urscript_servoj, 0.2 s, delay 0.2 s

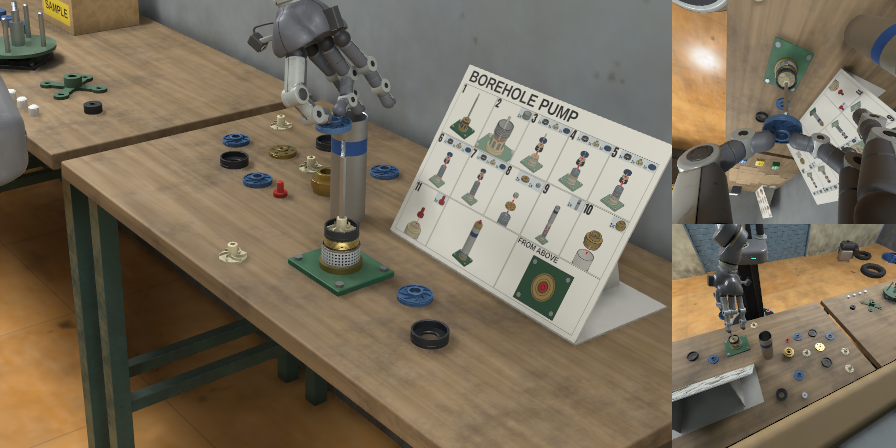R joints -26 25 -25 114 -31 39 -21, 602 -52 249, 21 -35 -91, 85 52 0, 16, tips 0 -23 158, 30 98 175, 0 16 160, -30 97 176. Torso joints 794. Base. Camera -6 -1420 806, 37 82 -44, 92 -40 2
servoj([-0.4580, 0.4340, -0.4310, 1.9851, -0.5333, 0.6888, -0.3653])
rq_move(228)
set_thumb([0.000, -0.023, 0.158])
set_index([0.030, 0.098, 0.175])
set_middle([0.000, 0.016, 0.160])
set_ring([-0.030, 0.097, 0.176])
set_torso([0.794])
set_base([0.000, 0.000, 0.0000])

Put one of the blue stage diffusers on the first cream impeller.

servoj([-0.4248, 0.4577, -0.4249, 1.9478, -0.5167, 0.6995, -0.3913])
rq_move(253)
set_thumb([0.000, -0.021, 0.157])
set_index([0.030, 0.108, 0.169])
set_middle([0.000, 0.013, 0.158])
set_ring([-0.030, 0.108, 0.169])
